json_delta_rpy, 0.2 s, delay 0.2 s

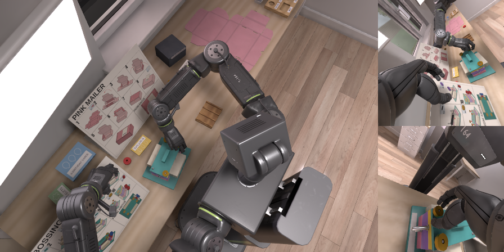R 332 -58 114, -6 1 -100, -93 37 6, 34, tips 12 16 104, 20 62 105, 5 62 105, -9 34 55, -18 32 50. L 401 222 324, 0 0 -100, -38 92 0, 40, tips 12 -13 104, 20 -66 105, 6 -66 105, -8 -34 55, -18 -33 50. Base. Camera 123 236 1178, 19 -34 -92, -85 -53 2

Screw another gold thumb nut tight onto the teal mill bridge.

{"right": {"position": {"x": 0.1, "y": 0.4, "z": -0.4}, "grip": 0.36, "thumb": {"thumb_x": 0.1, "thumb_y": 3.6, "thumb_z": 0.1}, "index": {"index_x": 0.0, "index_y": -3.6, "index_z": 0.7}, "middle": {"middle_x": 0.0, "middle_y": -3.1, "middle_z": 0.0}}, "left": {"grip": 0.49}}
